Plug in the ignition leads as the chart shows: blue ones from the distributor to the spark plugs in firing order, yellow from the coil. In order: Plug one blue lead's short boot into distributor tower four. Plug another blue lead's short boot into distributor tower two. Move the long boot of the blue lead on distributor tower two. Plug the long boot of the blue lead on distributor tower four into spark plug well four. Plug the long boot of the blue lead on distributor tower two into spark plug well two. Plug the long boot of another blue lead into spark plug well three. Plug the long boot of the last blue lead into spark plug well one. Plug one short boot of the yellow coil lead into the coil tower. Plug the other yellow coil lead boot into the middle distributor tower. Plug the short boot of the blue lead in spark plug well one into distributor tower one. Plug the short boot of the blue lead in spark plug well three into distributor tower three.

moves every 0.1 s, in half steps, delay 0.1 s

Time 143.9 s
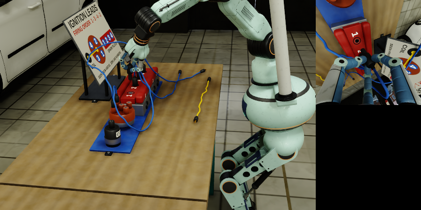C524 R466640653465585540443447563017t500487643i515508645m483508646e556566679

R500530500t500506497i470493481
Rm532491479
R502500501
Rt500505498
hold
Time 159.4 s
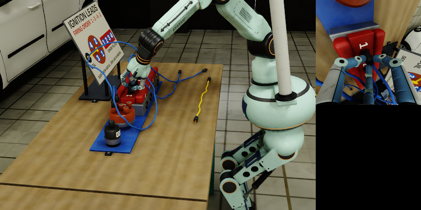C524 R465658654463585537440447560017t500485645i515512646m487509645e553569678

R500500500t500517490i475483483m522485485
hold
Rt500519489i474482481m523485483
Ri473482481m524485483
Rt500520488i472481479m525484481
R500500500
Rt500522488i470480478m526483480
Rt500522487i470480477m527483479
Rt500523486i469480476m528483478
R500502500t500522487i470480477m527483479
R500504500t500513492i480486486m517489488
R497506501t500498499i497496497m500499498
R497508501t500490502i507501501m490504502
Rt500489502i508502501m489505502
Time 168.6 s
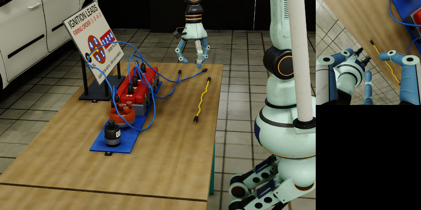C524 R530631632503598479484521596056t500455646i527516634m472516634e610541652

R507596516465530497500t500512488i491495498m509495498
R506602513466528499500t500513490i495497499m505497499
R506604513467526502500t500510494i496497500m504497500
R504604510471524502500t500507497
R503600510475522503500t500505499m502499500
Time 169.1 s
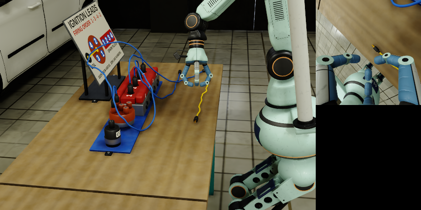C524 R532656635497587451506549587033t500472633i519511632m480511633e599542651

R504586506484514502500t500504500
R503566503493506501500t500504500
R502540501t500503500i498499499m502499499
Rt500505498i494497497m506497497
R501502498t500501499i498499499m503499499
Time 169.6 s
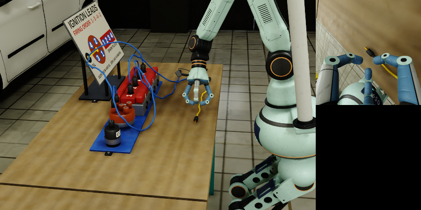C524 R532674636492582443513558581026t500478632i518510632m482510632e581548657

Rt500500501i502501501m499501501
hold
Rt500500501
hold
hold
R497512490500502500500
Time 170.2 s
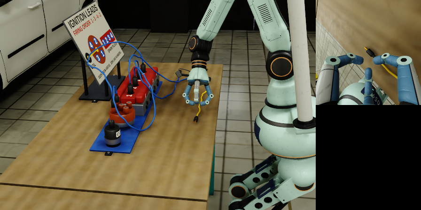C524 R532674635491582443513557581026t500479633i518510633m482511633e581548657

R497526481500504500500
R496536479500506500500
R497540480499508502500
R499540487502506501500
R500536494502504501500
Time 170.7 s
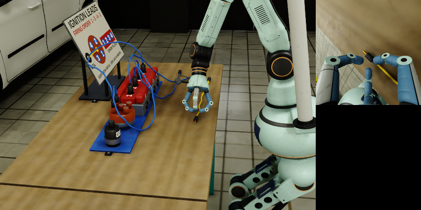C524 R531681631489582444516558580026t500479633i518510633m482511633e575551657

R501528498
R500520500
hold
hold
hold
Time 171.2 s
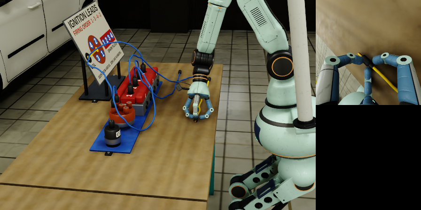C524 R531687631487582445518557580025t500479633i518509632m482509632e569554658

Ri500503501m499503501
hold
Ri500504501
Rm499504502
hold
Ri496500501m504501501
Ri496499501m504499501
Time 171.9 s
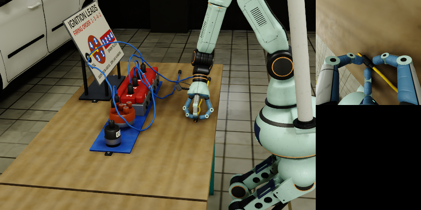C524 R531687630488582445517557581025t500479632i518509632m482509632e570554658

hold
Ri495499500m505499500
Ri495499500m505499500
Ri495499500m505499500
Ri495498500m505499500
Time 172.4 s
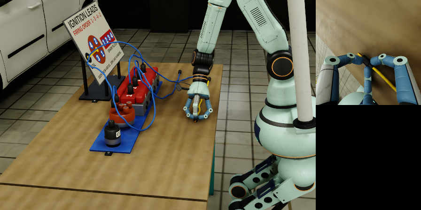C524 R531687630487582445517557580017t500478632i513506633m487506633e569554658

Rt500502499i497499498m503500498
R501506498t500504498i495498496m505499496
hold
Rt500504499
Rm504499498
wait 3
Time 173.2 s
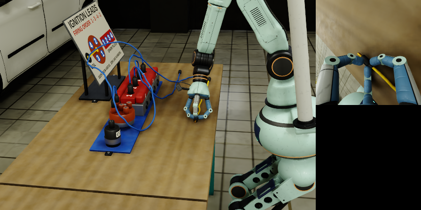C524 R531687631487582444518557580015t500480631i512505633m488505632e569554658

R499500497
R499486491
R500470485
R501448475503498499500t500502500i495498498m505498498
R502432462505496498500i494498497m506498497
R501430442514494497500t500503499m507498496
